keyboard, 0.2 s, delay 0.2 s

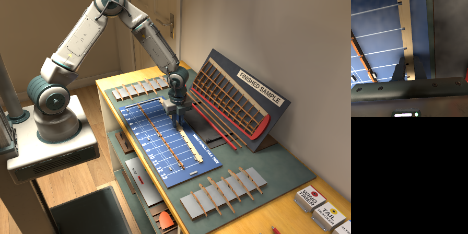R 21 764 923, 1 100 -1, 92 -1 38, 17. Base. Camera 801, 1 62 79, 100 -2 0

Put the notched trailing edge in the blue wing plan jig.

> d1 x17
